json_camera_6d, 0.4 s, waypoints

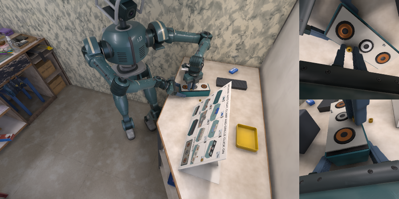R 233 -58 1132, 91 28 31, 0 74 -67, 80. L 273 -76 1070, 5 67 74, 92 -32 22, 19. Base. Camera 830, -6 -67 -74
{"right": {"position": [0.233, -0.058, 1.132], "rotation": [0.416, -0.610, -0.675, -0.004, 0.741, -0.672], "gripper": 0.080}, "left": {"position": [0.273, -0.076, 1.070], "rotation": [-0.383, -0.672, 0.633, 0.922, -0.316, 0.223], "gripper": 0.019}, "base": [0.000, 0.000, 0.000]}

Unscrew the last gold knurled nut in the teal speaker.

{"right": {"position": [0.234, -0.057, 1.132], "rotation": [0.407, -0.612, -0.678, -0.005, 0.741, -0.672], "gripper": 0.070}, "left": {"position": [0.272, -0.076, 1.070], "rotation": [0.537, -0.642, 0.548, 0.842, 0.370, -0.392], "gripper": 0.019}, "base": [0.000, 0.000, 0.000]}
